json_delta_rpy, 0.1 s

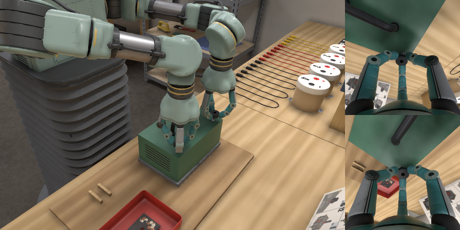R 555 -35 152, 0 0 -100, 98 18 0, 21, tips 0 -18 146, 17 10 147, -14 9 146. L 553 137 152, 0 0 -100, -81 58 0, 20, tips 0 16 146, 16 -9 146, -17 -11 146. Base. Camera 869 -458 632, -50 63 -60, 77 63 2

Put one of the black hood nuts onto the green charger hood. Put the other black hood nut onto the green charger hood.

{"right": {"position": {"x": -0.4, "y": -0.3, "z": -1.6}, "grip": 0.04}, "left": {"position": {"x": -0.8, "y": 0.3, "z": -1.1}, "grip": 0.04}}
